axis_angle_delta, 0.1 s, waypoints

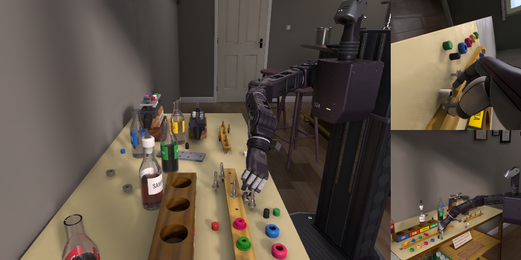R 563 259 827, 47 -6 -88, 13 99 0, 16, tips 12 19 104, 13 60 105, 6 36 63, -9 34 55, -18 33 50. Base. Camera 870 830 1245, -26 -90 -35, -96 28 -1

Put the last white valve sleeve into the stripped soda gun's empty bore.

position: 0.0 0.0 -0.4; gripper: 0.9; thumb: 0.0 0.5 0.0; index: 0.0 -0.4 0.0; middle: 0.0 0.0 0.0; ring: 0.0 0.0 0.0; little: 0.0 0.0 -0.1
base: 0.0 0.0 0.0
